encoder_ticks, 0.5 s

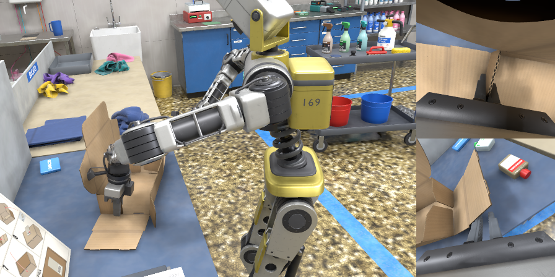R joints 55 68 -102 119 -5 -42 108, 429 -251 39, 72 15 -68, -2 -97 -23, 14. L joints 79 24 -112 80 74 -56 63, 509 115 17, 18 -2 -98, -2 -100 2, 2. Torso joints 462. Base. Camera 89 1034 703, 12 -90 -42, -99 -11 -5
2672,2818,886,3396,1991,1567,3279,14,2951,2321,772,2953,2893,1406,2768,2,462,0,0,2048

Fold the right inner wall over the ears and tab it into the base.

2927,2842,736,3384,2398,1872,3161,57,2948,2315,763,2953,2875,1408,2779,0,461,0,0,2048
